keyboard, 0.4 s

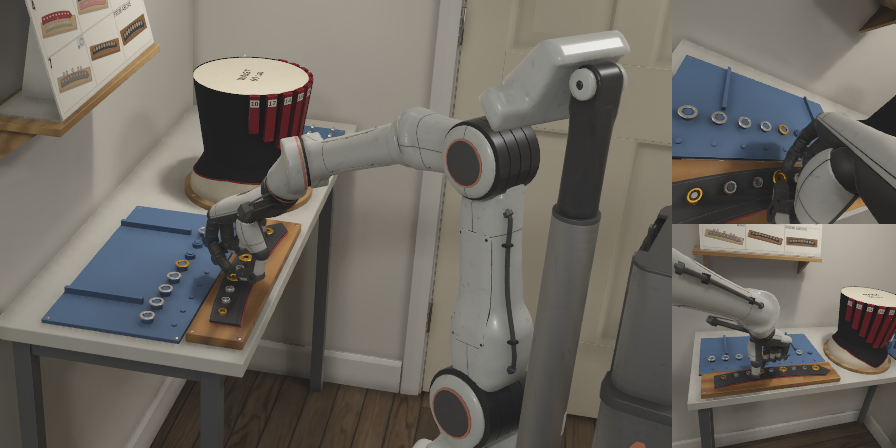R -124 933 1637, 0 100 0, -73 0 68, 8, tips 25 46 155, 25 86 157, 9 62 93, -14 59 83, -31 58 76. Base. Camera 955, 3 45 89, 100 -6 0

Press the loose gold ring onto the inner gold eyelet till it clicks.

> d2 x6 thumb 0 0 -1 index 0 -1 -1 middle 0 1 -3 ring 0 1 -3 little 0 0 -2
